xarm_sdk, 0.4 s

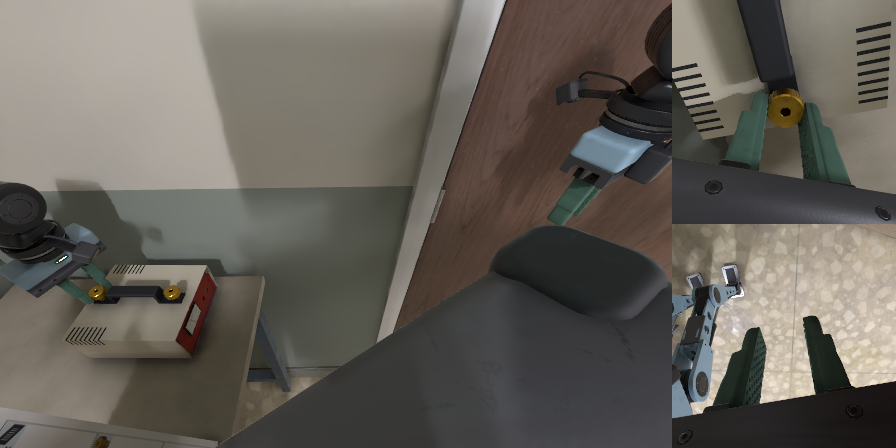R 198 -468 310, 0 0 -100, 0 -100 0, 30. L 589 208 118, 0 0 -100, -56 83 0, 25. Base. Camera 120 -42 566, 61 -36 -70, -51 -86 0
right.set_servo_cartesian([198.3, -468.1, 310.3, 179.8, 0.3, 0.1])
right.set_gripper_position(233)
left.set_servo_cartesian([589.3, 208.3, 118.3, -179.9, -0.1, -146.0])
left.set_gripper_position(193)
base.move(0.0, 0.0, 0.0)

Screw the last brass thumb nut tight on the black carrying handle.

right.set_servo_cartesian([198.9, -467.9, 310.6, 179.8, 0.2, 0.1])
left.set_servo_cartesian([591.0, 206.8, 117.9, -179.9, -0.2, -165.5])
left.set_gripper_position(309)
base.move(0.1, 0.1, 0.0)
